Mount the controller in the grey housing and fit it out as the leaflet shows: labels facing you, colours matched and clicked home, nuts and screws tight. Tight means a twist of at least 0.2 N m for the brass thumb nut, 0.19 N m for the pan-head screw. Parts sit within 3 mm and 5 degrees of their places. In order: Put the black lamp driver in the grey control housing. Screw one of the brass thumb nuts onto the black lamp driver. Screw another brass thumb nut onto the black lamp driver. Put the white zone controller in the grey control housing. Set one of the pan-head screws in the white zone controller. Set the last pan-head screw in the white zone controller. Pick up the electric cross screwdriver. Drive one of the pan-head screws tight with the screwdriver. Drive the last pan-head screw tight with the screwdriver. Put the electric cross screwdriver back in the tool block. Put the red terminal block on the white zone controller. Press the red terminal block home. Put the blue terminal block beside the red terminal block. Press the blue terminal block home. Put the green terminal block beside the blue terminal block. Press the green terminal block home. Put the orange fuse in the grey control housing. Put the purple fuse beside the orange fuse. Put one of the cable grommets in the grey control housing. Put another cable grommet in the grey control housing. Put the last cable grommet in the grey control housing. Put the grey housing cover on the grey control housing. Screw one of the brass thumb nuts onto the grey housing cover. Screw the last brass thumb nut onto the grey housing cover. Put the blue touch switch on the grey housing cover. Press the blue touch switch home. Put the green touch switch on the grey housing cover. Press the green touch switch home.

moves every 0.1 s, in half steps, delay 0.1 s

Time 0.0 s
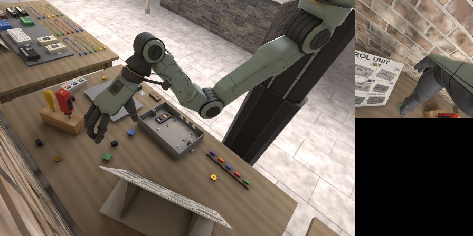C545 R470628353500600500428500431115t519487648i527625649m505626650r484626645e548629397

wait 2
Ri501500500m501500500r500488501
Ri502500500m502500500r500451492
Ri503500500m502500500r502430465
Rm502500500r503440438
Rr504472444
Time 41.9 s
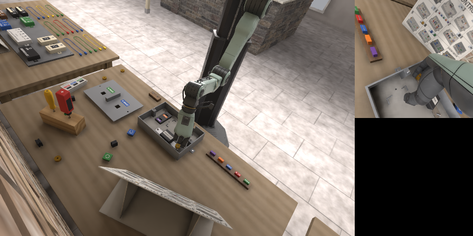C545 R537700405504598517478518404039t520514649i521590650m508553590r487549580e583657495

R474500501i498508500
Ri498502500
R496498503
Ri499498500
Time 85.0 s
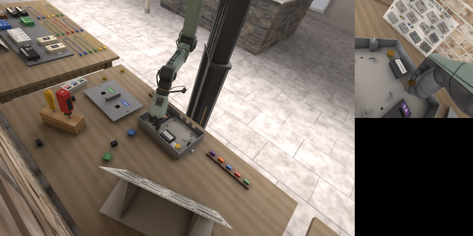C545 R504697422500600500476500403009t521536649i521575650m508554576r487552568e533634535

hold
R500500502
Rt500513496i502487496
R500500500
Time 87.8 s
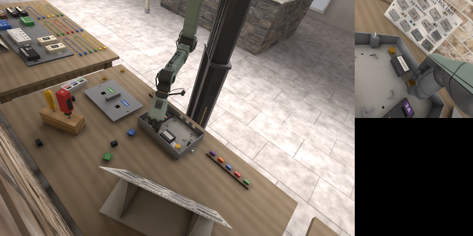C545 R504701422500600502477502403010t520535648i521576650m508554576r487552568e532635534

R503498504512500498500t500499500i500499500
R503498505514500497500t500497500i500500499
R502496508514500497500t500494500i500504499m500500502r500499502
R502496508512500498500t500491500i499507498m500499507r500498506
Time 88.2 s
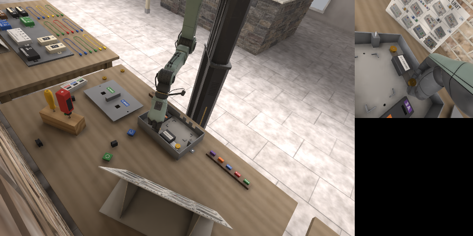C545 R505701423502599511477511403014t520534648i521581651m508554576r487552568e531635530

R502496508508500498500t500489500i499510499r500499506
R501496506504500499500t500488500i499512499m500500507r500499507
R500498508t499488500i499514499m500500507r500499506
R491498524i500508500m500499506r500498505
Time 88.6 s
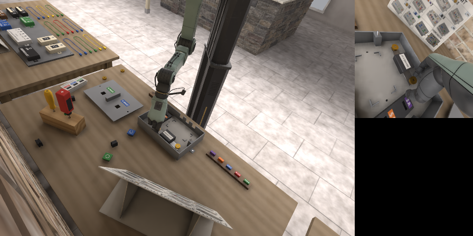C545 R505700425504599517477517404031t520522648i519593649m508553583r487550574e530635528

R482498541t500495500i500502501r500499503
R492498551i500498501
R506500550
R524502536i502492500
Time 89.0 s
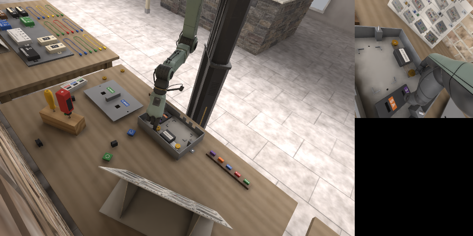C545 R503700433504599516477517404046t520514649i518605649m508552589r487548579e534634534

R538502515i503491501
R543502489i503494501
R534502468
R514502452
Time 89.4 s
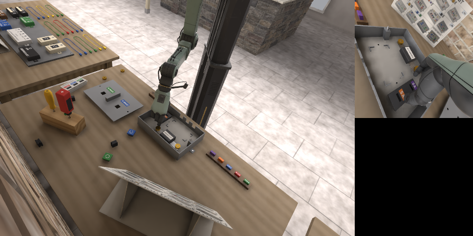C545 R509700437503599516477517404040t520513649i519593650m508552589r487548579e534633540

R493500448i501505500
R477500466i499508500
R465498491i498509500
R462500512i498507500
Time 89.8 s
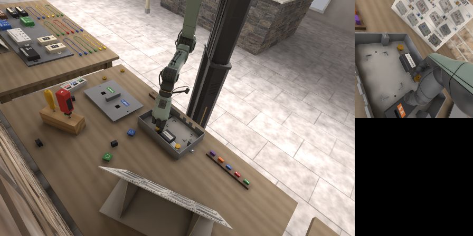C545 R509700428504598517478517404040t520514649i522594650m508552589r487548579e531635532

R468500525i498501499
R486500540i498497499
R506502548i498494500
R524502536i500490500
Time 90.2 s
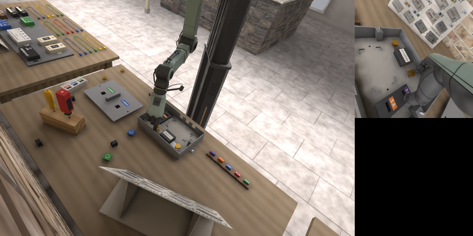C545 R503700433504599516478517404047t520514649i519608649m508552589r487548579e534634534

R536502517i502488501
R543502491i502490500
R536502466
R514500452i501501500
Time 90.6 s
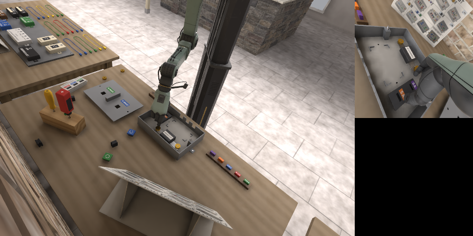C545 R509700437503599516477517404040t520513649i519594650m508552589r487548579e534633540

R494500450i501505501
R475500468i500508501
R463498491i499510501
R462500512i498507500
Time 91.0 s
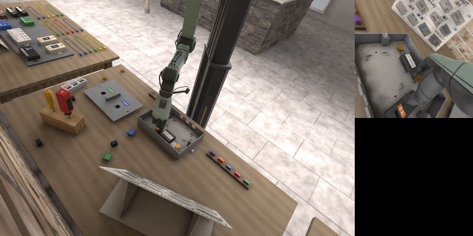C545 R509700428504599517478517404040t520514649i522594650m508552589r487548579e531635532

R467502527i498502500
R484502542i498498500
R504500550i499495500
R524500538i500491500
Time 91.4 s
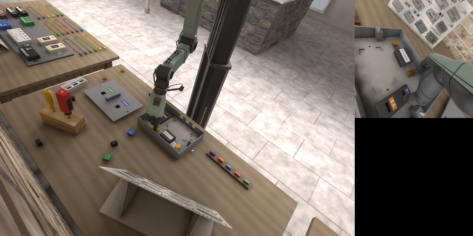C545 R503700432504599516478517404047t520514649i518607650m508552589r487548579e533634534

R536502517i502489500
R543502491i502491500
R536502468i502497500
R515502454i501501500
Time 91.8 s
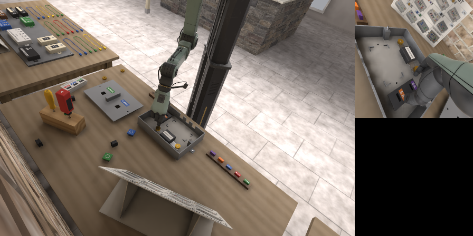C545 R509699437504599516477517404041t520513649i519595649m508552589r487548579e534633540

R492500451i501504501
R475500468i500506501
R465500491i499508501
R474500503i498506500
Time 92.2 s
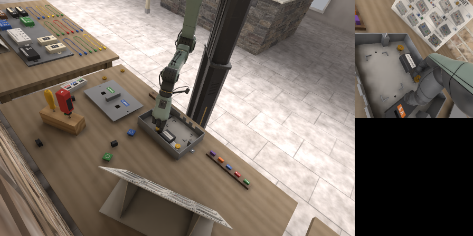C545 R509700428504598517478517404040t520514649i522594650m508552589r487548579e531635532

R489500504
Ri498499499
Ri498498499
Ri499497499
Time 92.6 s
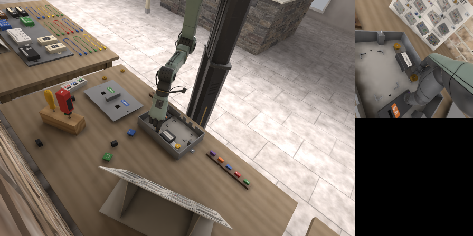C545 R506700428504599517478517404044t520514649i520602650m508552589r487548579e531635531

R496500503i499496500
R486500513i500495500
R477500525i500494500
R488500539
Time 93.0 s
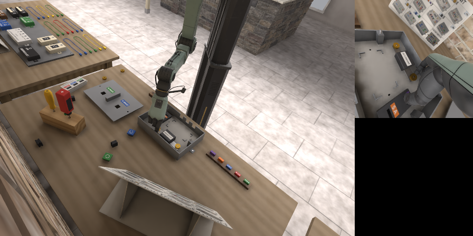C545 R505700429504599517478517404045t520513649i518602649m508552589r487548579e532635531

R506500550i501493500
R524500538i502491501
R536502515
R539502490
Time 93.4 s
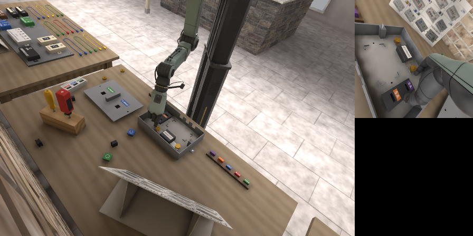C545 R505700437504599516477517404042t520513649i518597649m508552589r487548579e535633538

R530500469i501502500
R511500455i500505500
R492500453i500506500
R475500470i499510500
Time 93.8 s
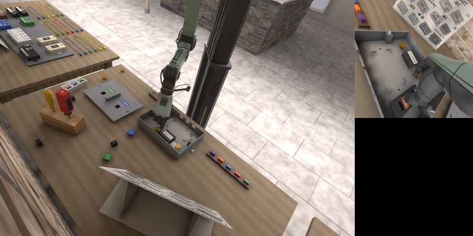C545 R511700432503598517477517404039t520514649i521590650m508552589r487548579e532634536

R463498491i498510500
R462500512
R467500527
R486500542i499498500
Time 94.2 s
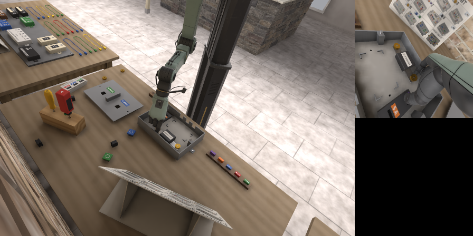C545 R505700429504599517478517404045t520514649i519603650m508552589r487548579e532635531

R506500548i500496500
R523500534i501493500
R538502515i502491500
R543502491i502493500
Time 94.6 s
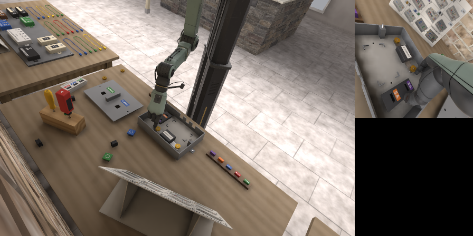C545 R504699437503599516476517404045t520513649i517603650m508552589r487548579e535633538

R534502468
R515502454i502502500
R496500450i501505501
R476498464i500509501
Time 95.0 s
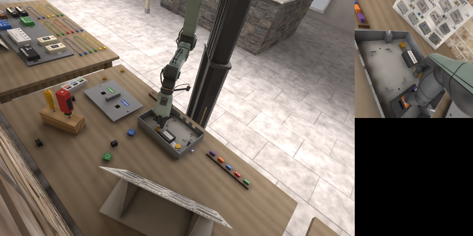C545 R511700432503598517477517404038t520513649i520590649m508552589r487548579e532634536

R463498489i499510501
R460500513i498507500
R465500528i498502500
R484500542i498498500
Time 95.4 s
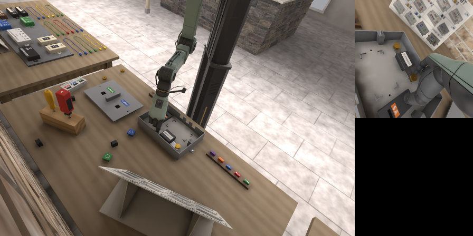C545 R505700429504599517478517404045t520514649i521603650m508552589r487548579e532635531

R506502548i499495500
R525502533i500493500
R538502515502500500500i502492500
R543500489i502494500
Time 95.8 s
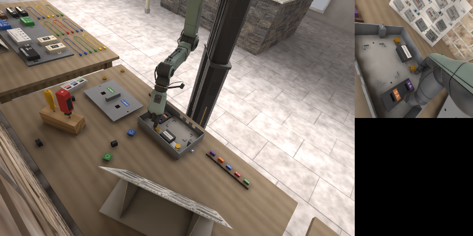C545 R504700437503599516477517404044t520513649i517602650m508552589r487548579e535633538

R538500467
R517500454i501501500
R494500450i501504500
R473500469i500505500
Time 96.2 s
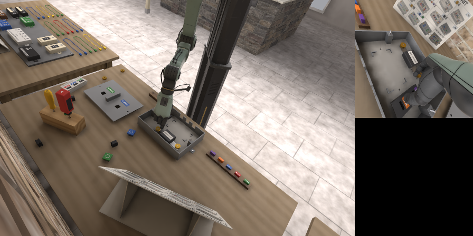C545 R512700432504598517477518404040t520513649i520593650m508552589r487548579e531634536

R462500494i499507500
R460500515
R467500527i498500500
R485500544i499496500
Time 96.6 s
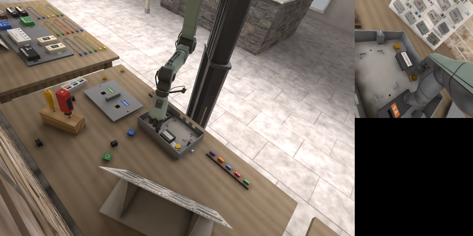C545 R505700429504598517478518404045t520514649i520603650m508552589r487548579e532635531

R506500550
R526500535i501494500
R540502514i502492501
R543502489i502496501
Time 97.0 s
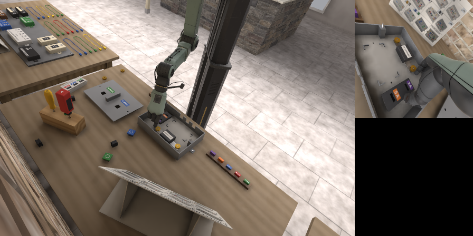C545 R505700437504598517477517404043t520513649i518600649m508552589r487548579e535634538

R534502468i501499500
R513500454i501502500
R494498452i500504500
R475498470i499506500
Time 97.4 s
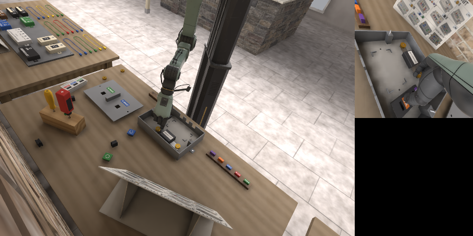C545 R511700432504598517477518404040t520513649i520593650m508552589r487548579e531634536

R464500493i499506500
R474500503i499502500
R491500504
Ri499498500
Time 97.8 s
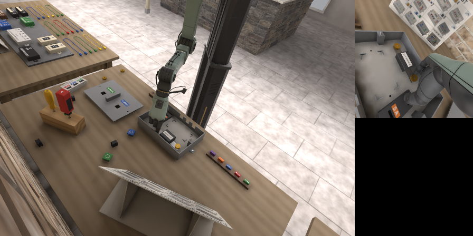C545 R506700428504598517478518404044t520514649i520602650m508552589r487548579e531635530

hold
R496500503i500496500
R484500514i500496500
R477500525i500495500
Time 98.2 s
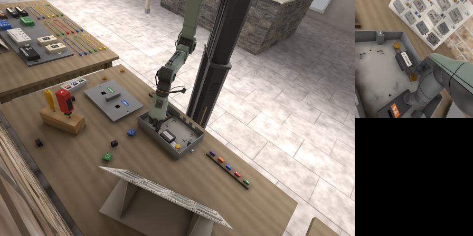C545 R506700428504598517477518404044t520513649i519602650m508552589r487548579e531635531

R486500542
R506500550i501493500
R526502537
R538502515i502495500
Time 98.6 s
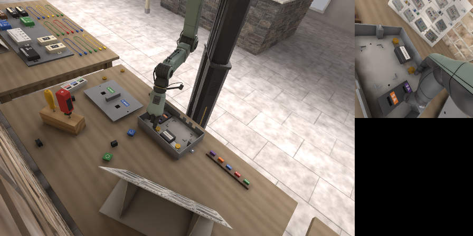C545 R503700436504598517477517404043t520513649i518600650m508552589r487548579e535634536

R538500488i500501500
R532500469i500503500
R513500454
R494498452i500505500
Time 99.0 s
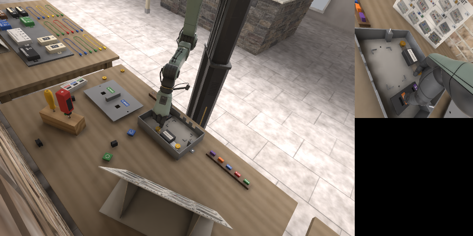C545 R511700435504598517477518404041t520513649i520595650m508552589r487548579e532634538

R475498468i499508500
R463500491i499506500
R474502503i499503500
Ri499500500
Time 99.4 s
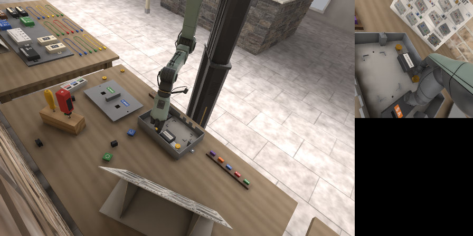C545 R507700428504598517477518404044t520514649i520602650m508552589r487548579e531635531

R498498502i499499500
Ri500497500
Rt500502500i500499500
R499498496494500501500t500506500
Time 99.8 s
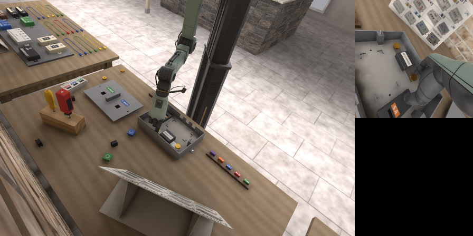C545 R506700428504598517477518404045t520513649i519603650m508552589r487548579e531635531

R499496494490500502500t500509500
R497496495490500502500t499511500
R499496494490500502500t499510500
R499496494488500502500t500505500i501499500
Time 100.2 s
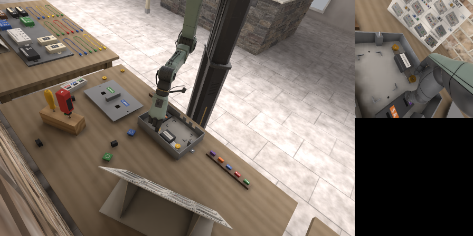C545 R505699427503599512477512403036t520522649i519602650m508552589r487548579e532635532

R498496492488500502500t501500500i501494500
R496498493490500502500t500498500i500498500
R497500495490500502500t500501500i500496500
R499500494490500502500i500495500
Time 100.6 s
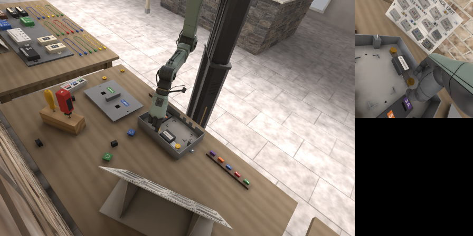C545 R505698425501600504477504403030t520526649i520598650m508552589r487548579e533634535

R498500492488500502500i500492500
R498500492488500502500t500503500i500490500
R499502494490500502500i500490500
R500510498t500503500i500496500
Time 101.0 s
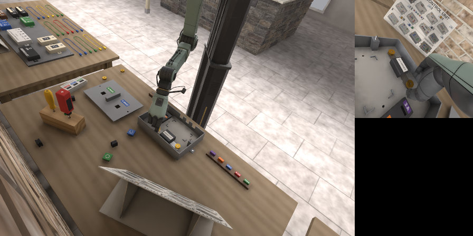C545 R504698423499600496477496403024t519528649i520590650m508552589r487548579e534634537

R500516500i500496500
R500516500
R500512500t500506499i500493499m500500498r500500498
R500506500t500501500i500498500m500500501r500500501
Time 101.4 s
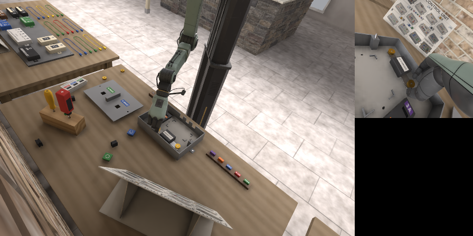C545 R504701423499600494477493403018t520530649i520584650m508552589r487548579e534634538

Rt500502500i500498500m500500501r500500501
Rt500497501i500501501
Rt500498500
Rt500501500i500499500
Rt500505500i500495500
Ri500494500
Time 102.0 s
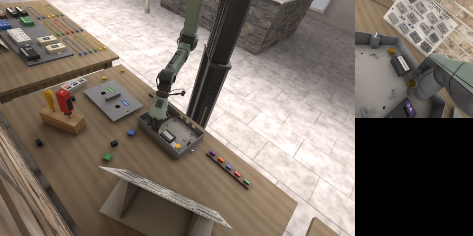C545 R504702423499600494477493403016t519531649i520582650m508552589r487548580e534634538

Rt500505500i501494500
Rt500499500i501494500
Rt500506498i501493498
Rt502518495i503482494m500500497r500500497
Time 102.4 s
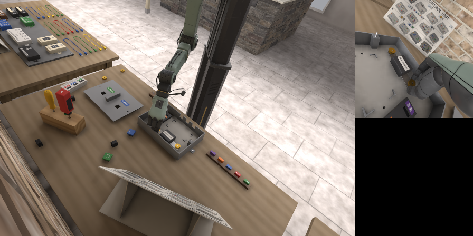C545 R504702423499600493477493403010t519535649i521576651m508552589r487548580e534634538

Rt503530489i505472488m500499496r500500496
Rt504533488i506469487
Rm500500496r500500496
Rm500500496
Rm500500496r500500497
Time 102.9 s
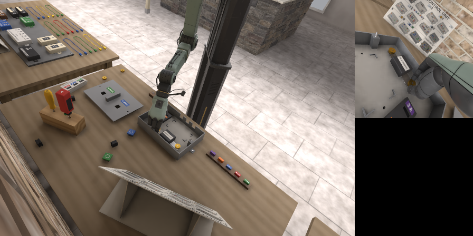C545 R504702423499600494477493403007t519537648i521574650m508551585r487548576e534634538

Rm500500496r500501497
R500500500498504500500
R500500500498516500500m500500496r500501497
R500498500500528500500
